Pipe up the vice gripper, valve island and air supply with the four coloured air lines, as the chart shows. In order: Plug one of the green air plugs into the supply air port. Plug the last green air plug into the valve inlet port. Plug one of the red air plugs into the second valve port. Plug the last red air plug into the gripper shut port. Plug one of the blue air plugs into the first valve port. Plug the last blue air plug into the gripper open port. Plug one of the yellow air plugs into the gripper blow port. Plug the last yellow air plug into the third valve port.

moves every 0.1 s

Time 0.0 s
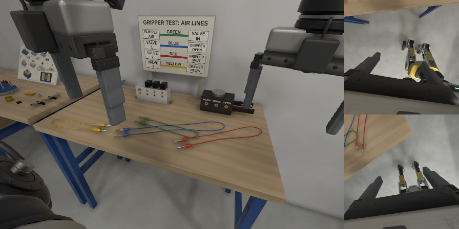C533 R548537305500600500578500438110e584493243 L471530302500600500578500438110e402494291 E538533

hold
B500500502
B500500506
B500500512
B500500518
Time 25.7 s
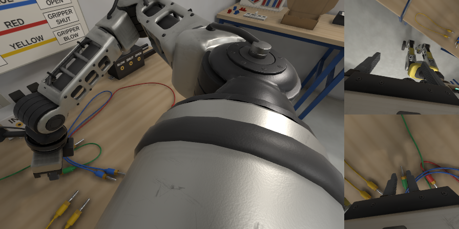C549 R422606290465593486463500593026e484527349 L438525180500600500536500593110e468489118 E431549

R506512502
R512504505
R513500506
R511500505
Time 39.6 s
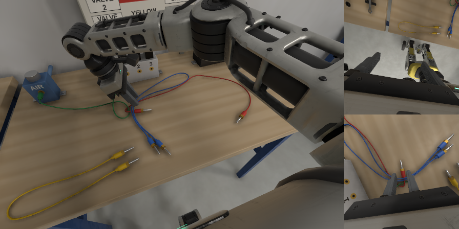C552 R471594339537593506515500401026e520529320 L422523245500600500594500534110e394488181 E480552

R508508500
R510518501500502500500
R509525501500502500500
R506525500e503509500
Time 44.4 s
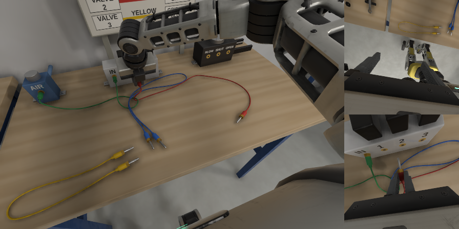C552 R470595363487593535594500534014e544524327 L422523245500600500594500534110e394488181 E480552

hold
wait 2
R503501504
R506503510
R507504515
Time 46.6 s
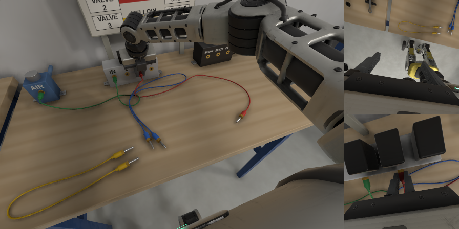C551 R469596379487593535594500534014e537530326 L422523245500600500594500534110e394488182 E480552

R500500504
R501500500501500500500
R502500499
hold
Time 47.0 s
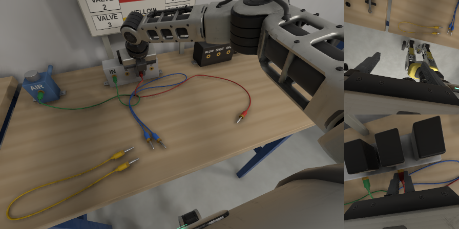C552 R469596378487593535594500535014e539530326 L422523245500600500594500534110e394488181 E480552

R501500499
hold
R501500499500501500512
hold
hold
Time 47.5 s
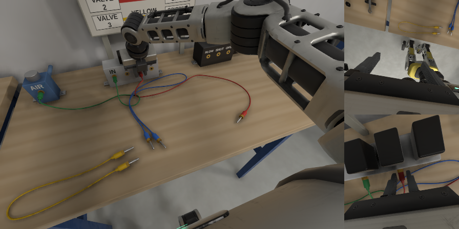C552 R470596378487593535594500534026e539530326 L422523245500600500594500534110e394488181 E480552

hold
R500499499
R501494497e503493501
R503487492e507486501
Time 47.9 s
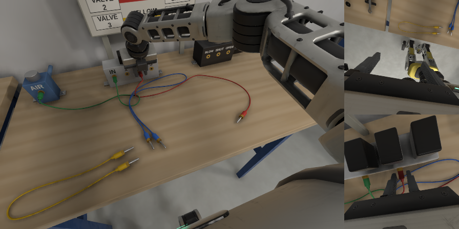C552 R470595377487593535594500534026e539529326 L422523245500600500594500534110e394488181 E480552

R509480482500498500500
R517477473500494500500
R530483474501484501500
R542493478502475501500
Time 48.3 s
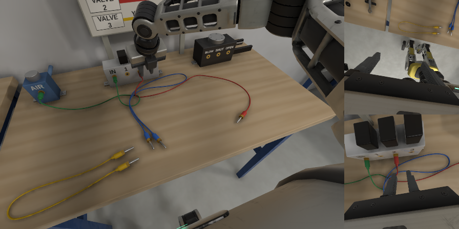C551 R480587367481592534588500548026e553522327 L422523245500600500594500534110e394488181 E480552

R547499481502470501500
R547500483502469502500
R546501484501468502500e561504480
R547501484501468502500e556505476
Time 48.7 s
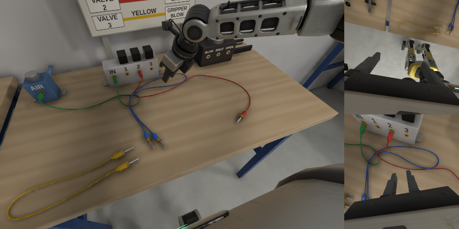C552 R499587360465590525557500582026e581523321 L422523245500600500594500534110e394488181 E480552

R547500484501469502500e552507472
R547501483501469503500e545508471
R547501483501469503500
R548500483500469503500
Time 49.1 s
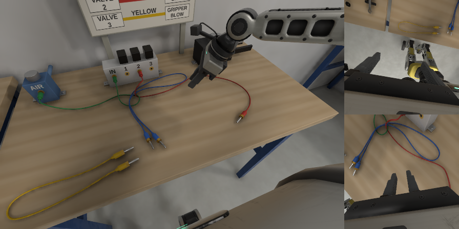C552 R519587352454588508516500599026e601525308 L422523245500600500594500534110e394488181 E480552

R548501483500469502500
R548501483500468502500
R549501483499468502500
R550501482499469503500
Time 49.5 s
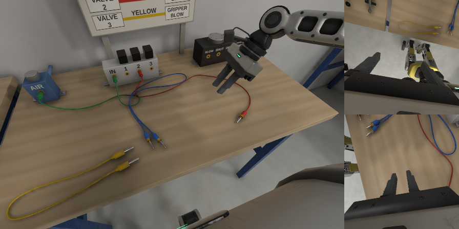C552 R540587345452586485471500596026e610528298 L422523245500600500594500534110e394488181 E480552

R550501482499469503500
R549501483499469502500
R544505483498471501500
R536510482498475501500
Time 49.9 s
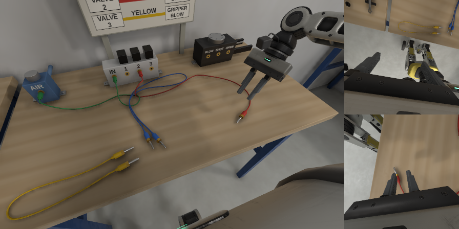C552 R560589337459584464434500575026e614529294 L422523245500600500594500534110e394488181 E480552

R520513486499484500500
R505513491
R498509495
R499504498500500500500
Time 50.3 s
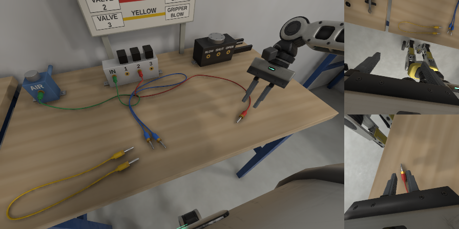C552 R562593334463584460427500568026e614530293 L422523245500600500594500534110e394488181 E480552

hold
hold
hold
R500506501
R500514501500499500500
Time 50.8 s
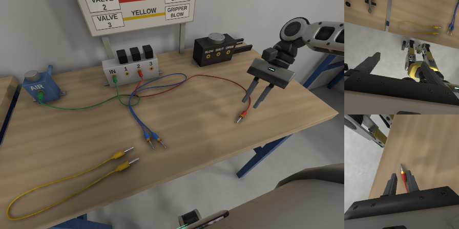C552 R563594334463584460427500568026e614530293 L422523245500600500594500534110e394488181 E480552

R500524500e497501505
R501530500e495502507
R501526500
R501517500
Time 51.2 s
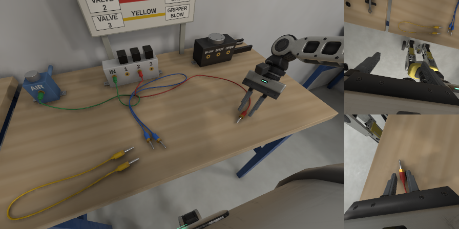C552 R563605334463584460426500567026e612532296 L422523245500600500594500534110e394488181 E480552

R500508500
hold
hold
R500500500500500500474
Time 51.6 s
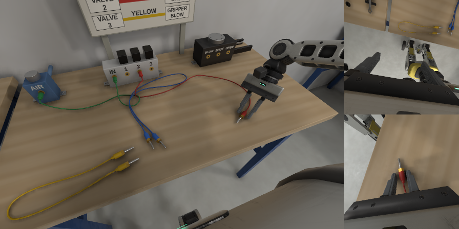C552 R563607334463584460426500567026e612532296 L422523245500600500594500534110e394488181 E480552

hold
hold
hold
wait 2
R500493500
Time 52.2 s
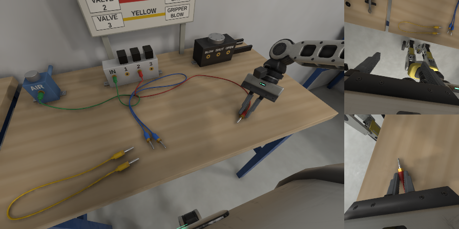C552 R563607334463584460426500567014e612532296 L422523245500600500594500534110e394488181 E480552

R500485501
R499471504500504500500
R498463508500510500500
R497472515500518500500
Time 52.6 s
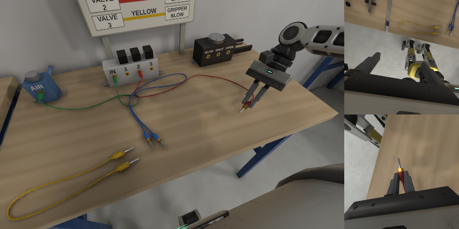C552 R562594336459584464433500574014e614530294 L422523245500600500594500534110e394488181 E480552

R495487523499526500500
R494496528499530500500
R495499528500531500500
R496499528501531500500
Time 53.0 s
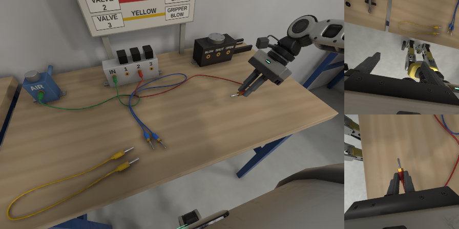C552 R560592348448584484471501596014e615530292 L422523245500600500594500534110e394488181 E480552

R497499528501531500500
R497499528500531500500
R497498528500531500500
R498498528500531500500
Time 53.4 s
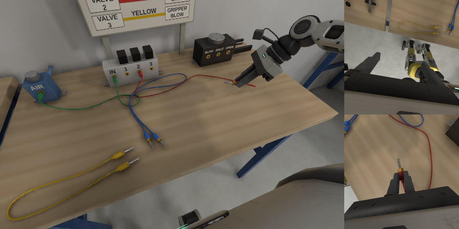C552 R559592360447584509516500599014e616530290 L422523245500600500594500534110e394488181 E480552

R498498528501531500500
R498499527501531500500
R499499527500531500500e498497505
R500498527500531500500e496497508
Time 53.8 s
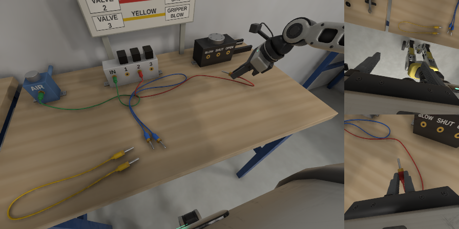C552 R558592372456584532558500581014e615530291 L422524245500600500594500534110e394488181 E480552

R500498528500532500500e495497510
R500499527500532500500e492498514
R500499527500530501500e488498516
R498503530500526500500e483498522
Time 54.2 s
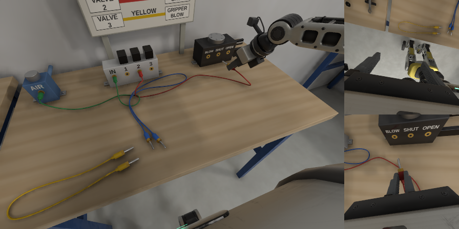C552 R558591383473584547587500549014e612528297 L422523245500600500594500534110e394488181 E480552

R495508533500521500500e477499527
R494510528500513500500
R495509518
R498505508
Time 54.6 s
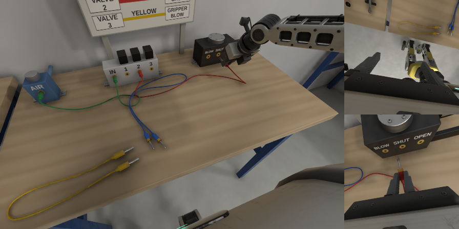C552 R556595393481584551594500534014e603529306 L422523245500600500594500534110e394488181 E480552

hold
R500500500
hold
hold
R502501505
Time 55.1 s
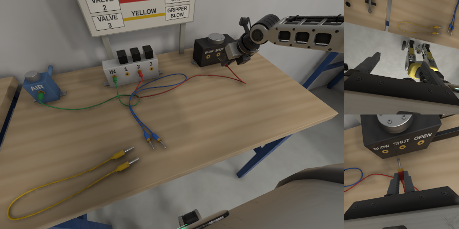C552 R556595394481584551594500534014e603529307 L422523245500600500594500534110e394488181 E480552

R504502510
R506502515
R505503518
R502502516
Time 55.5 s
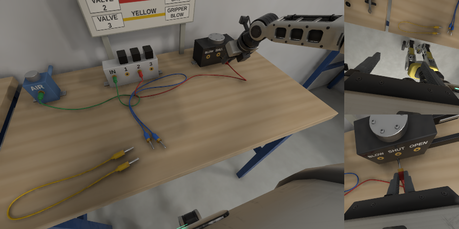C552 R558596400481584551594500535014e600530310 L422523245500600500594500534110e394488181 E480552

R498500513
R497499509
R498500507
R498500505
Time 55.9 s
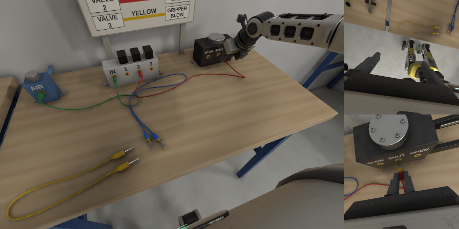C552 R557596404481584550594500535014e596531312 L422523245500600500594500534110e394488181 E480552

hold
R500499501501501500500
hold
R501499500
R500499501
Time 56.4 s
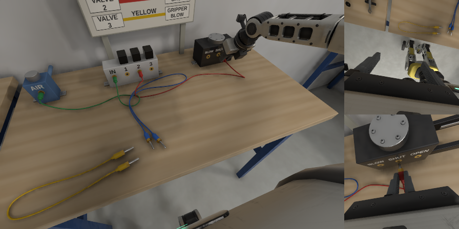C552 R557596404482584551594500534014e596531313 L422523245500600500594500534110e394488181 E480552

R499499505501500500500
R497499510
R496500513
R495500514
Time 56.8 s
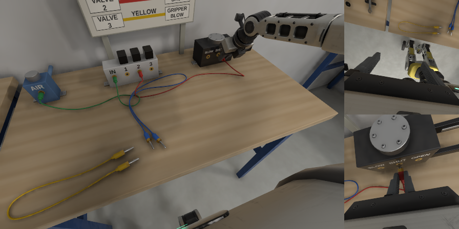C551 R556596407481584551594500535014e593532315 L422523245500600500594500534110e394488181 E480552

R496500513502501501500
R495500515
R497500512
R499500506
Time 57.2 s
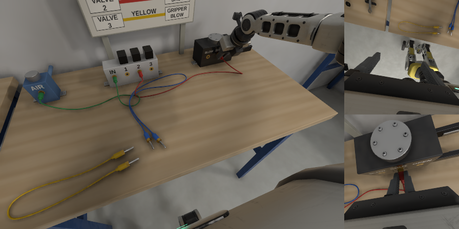C551 R555596410481584551594501534014e589533317 L422523245500600500594500534110e394488181 E480552

R500500502502500500500
R502500498501500500500
R502500497
hold
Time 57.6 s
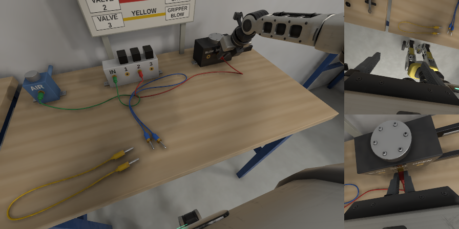C552 R555596409481584551594500534014e591532316 L422523245500600500594500534110e394488181 E480552

hold
R501500498500500499512
hold
R501498498500500500500
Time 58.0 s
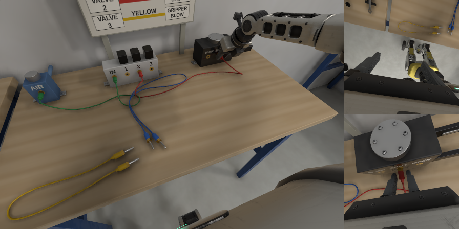C551 R555596409482584552594499534026e591532316 L422523245500600500594500534110e394488181 E480552

R501494496e504493499
R502487492
R504480479499497500500
R503477468499492500500
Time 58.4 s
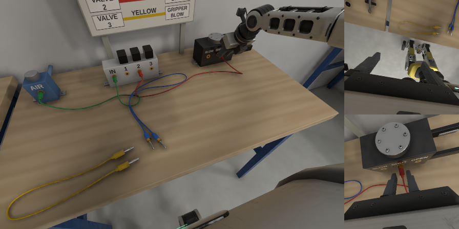C552 R556591405481584551593500536026e596529312 L422523245500600500594500534110e395488181 E480552

R491484464499483500500
R477494466499474499500
R470500469498469499500
R469501470498467499500
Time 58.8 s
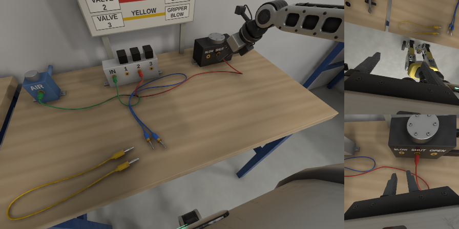C552 R549587390466585541577500564026e603528306 L422523245500600500594500534110e394488181 E480552

R470501470498467499500
R470501470499468498500e496499505
R470501469499468498500e494498506
R471500469499468498500
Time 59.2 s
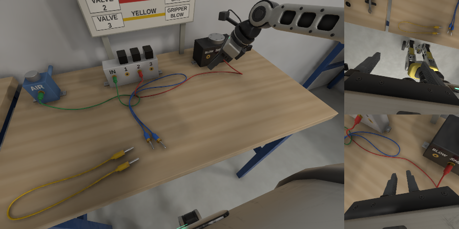C552 R536587378454586520539499592026e602528308 L422523245500600500594500534110e394488181 E480552

R472500470499468499500
R472501470499468498500
R473501470500468498500
R473500470500468498500
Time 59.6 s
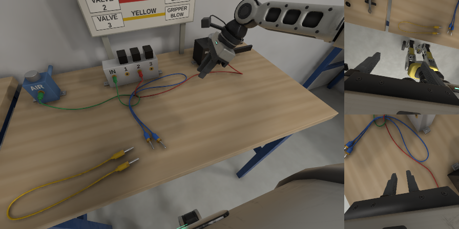C552 R524587365452588497492500600026e597529312 L422523245500600500594500534110e394488181 E480552

R474500470500469498500e482498513
R475501470500469498500e480497513
R475500471501469499500e477499514
R475501471501468499500e475501514
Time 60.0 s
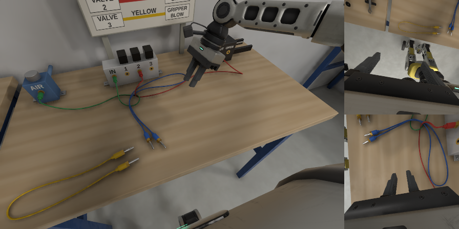C552 R513587352461589477448500586026e588529317 L422523245500600500594500534110e394488181 E480552

R475501471501468498500e475500512
R476500472501469498500e471500513
R476500473501469499500e470499512
R476501473501469499500
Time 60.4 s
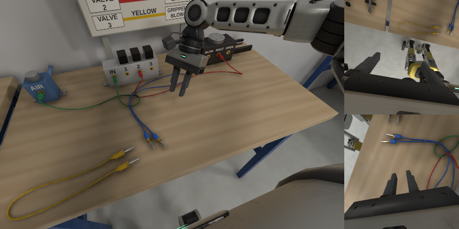C552 R503587340477590464415500553026e577529323 L422523245500600500594500534110e394488181 E480552

R476501473502469499500
R476500473502469500500
R476500473501468500500
R476500474501468500500e462497505
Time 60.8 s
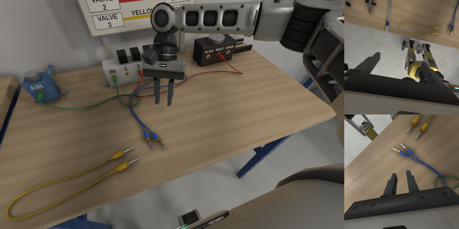C552 R493587328497591460400500509026e562529326 L422523245500600500594500534110e394488181 E480552

R476501475502469500500
R477501475502470500500
R479505474502472501500
R484509476501475501500
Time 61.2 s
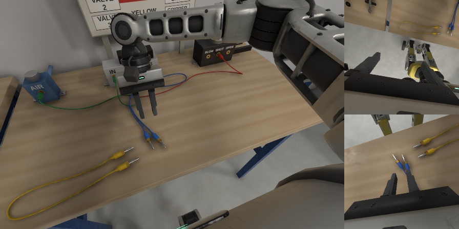C552 R483589318514592464406500465026e546529327 L422523245500600500594500534110e394488181 E480552

R492513482501485500500
R499513488500494500500e496504499
R502509494e502502500
Re501499500
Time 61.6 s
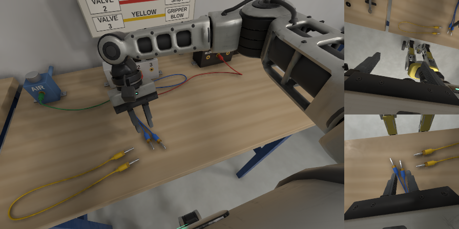C551 R481594312518593467413500451026e542532326 L422524245500600500594500534110e394488181 E480552

hold
hold
hold
hold
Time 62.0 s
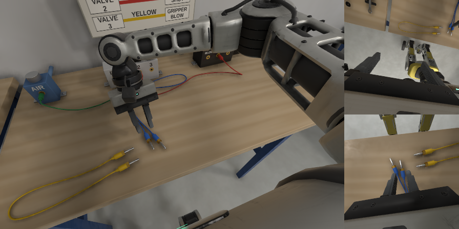C552 R481594312518593467413500452026e542532326 L422524245500600500594500534110e394488181 E480552

R503501495
R507503488
R512506479
R516510472500499500500
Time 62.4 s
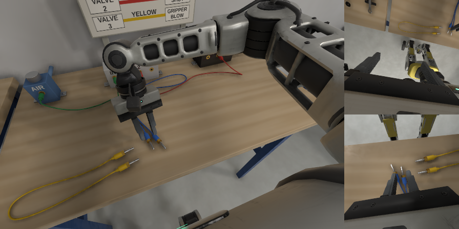C552 R485596305518593467413500451026e545532326 L422524245500600500594500534110e394488181 E480552

R515518474
R511526482
R505525491e500511499
R501520498e499506500
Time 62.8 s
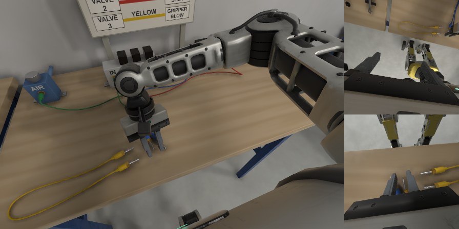C552 R489606299519593467413500451026e548537326 L422524245500600500594500534110e394488181 E480552

R497511505e498503500
R495505510
R492501513
R492500513
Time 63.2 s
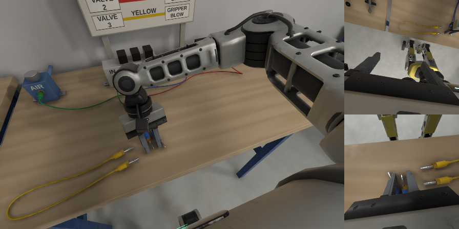C551 R486607303519592467413500451026e546537326 L422523245500600500594500534110e394488181 E480552

R492501514
R493501513
R493501513
R493500514
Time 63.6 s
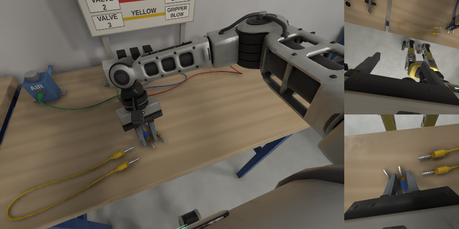C552 R483607308519592467413500451026e543538326 L422523245500600500594500534110e394488181 E480552

R493500512
R494500510
R497500505
hold
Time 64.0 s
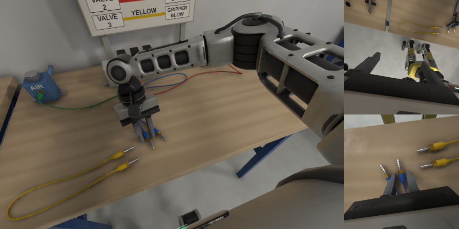C552 R482607312519593467413500451026e541538325 L422523245500600500594500534110e394488181 E480552

hold
hold
R499501501500499500500
R499500502500498500500
